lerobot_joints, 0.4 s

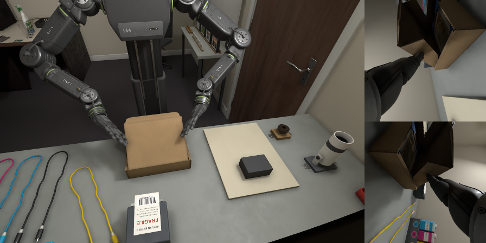R joints 28 52 -67 105 -26 -30 29, 528 -188 108, 74 -25 -63, 44 88 17, 23, tips 47 87 62, 22 118 83, 4 126 89, -14 122 81, -34 103 71. L joints 37 53 -78 104 -29 -28 36, 535 181 109, 75 21 -63, -39 91 -16, 26, tips 47 -86 63, 22 -121 82, 3 -129 85, -15 -122 82, -34 -103 72. Torso joints 880. Base. Camera 1018 5 650, -72 15 -68, 20 98 0
{"right_j1.pos": 27.8, "right_j2.pos": 52.3, "right_j3.pos": -67.3, "right_j4.pos": 105.4, "right_j5.pos": -26.4, "right_j6.pos": -29.6, "right_j7.pos": 28.6, "right_grip.pos": 28, "right_thumb_x.pos": 47.2, "right_thumb_y.pos": 86.7, "right_thumb_z.pos": 62.3, "right_index_x.pos": 22.4, "right_index_y.pos": 118.0, "right_index_z.pos": 82.8, "right_middle_x.pos": 3.6, "right_middle_y.pos": 126.0, "right_middle_z.pos": 89.3, "right_ring_x.pos": -14.4, "right_ring_y.pos": 122.4, "right_ring_z.pos": 81.5, "right_little_x.pos": -33.8, "right_little_y.pos": 103.4, "right_little_z.pos": 71.4, "left_j1.pos": 36.9, "left_j2.pos": 53.2, "left_j3.pos": -77.7, "left_j4.pos": 103.7, "left_j5.pos": -29.1, "left_j6.pos": -28.1, "left_j7.pos": 35.8, "left_grip.pos": 32, "left_thumb_x.pos": 46.7, "left_thumb_y.pos": -86.5, "left_thumb_z.pos": 62.8, "left_index_x.pos": 22.3, "left_index_y.pos": -120.6, "left_index_z.pos": 81.6, "left_middle_x.pos": 3.2, "left_middle_y.pos": -129.4, "left_middle_z.pos": 85.5, "left_ring_x.pos": -14.9, "left_ring_y.pos": -121.7, "left_ring_z.pos": 81.8, "left_little_x.pos": -33.8, "left_little_y.pos": -102.8, "left_little_z.pos": 71.9, "t1.pos": 880.0, "forward.pos": 0.0, "left.pos": 0.0, "turn_left.pos": 0.0}

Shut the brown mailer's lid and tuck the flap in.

{"right_j1.pos": 25.4, "right_j2.pos": 51.7, "right_j3.pos": -65.9, "right_j4.pos": 105.0, "right_j5.pos": -32.1, "right_j6.pos": -29.3, "right_j7.pos": 30.7, "right_grip.pos": 27, "right_thumb_x.pos": 43.4, "right_thumb_y.pos": 88.7, "right_thumb_z.pos": 61.3, "right_index_x.pos": 25.8, "right_index_y.pos": 119.5, "right_index_z.pos": 82.6, "right_middle_x.pos": 3.6, "right_middle_y.pos": 129.1, "right_middle_z.pos": 85.3, "right_ring_x.pos": -14.5, "right_ring_y.pos": 123.5, "right_ring_z.pos": 80.6, "right_little_x.pos": -33.8, "right_little_y.pos": 103.3, "right_little_z.pos": 71.5, "left_j1.pos": 34.1, "left_j2.pos": 52.7, "left_j3.pos": -75.5, "left_j4.pos": 103.2, "left_j5.pos": -34.3, "left_j6.pos": -28.6, "left_j7.pos": 37.8, "left_grip.pos": 30, "left_thumb_x.pos": 44.7, "left_thumb_y.pos": -87.6, "left_thumb_z.pos": 61.8, "left_index_x.pos": 24.6, "left_index_y.pos": -120.9, "left_index_z.pos": 81.3, "left_middle_x.pos": 3.3, "left_middle_y.pos": -129.5, "left_middle_z.pos": 85.7, "left_ring_x.pos": -14.9, "left_ring_y.pos": -121.3, "left_ring_z.pos": 81.5, "left_little_x.pos": -33.8, "left_little_y.pos": -102.7, "left_little_z.pos": 71.9, "t1.pos": 879.2, "forward.pos": -0.1, "left.pos": 0.3, "turn_left.pos": 0.0}
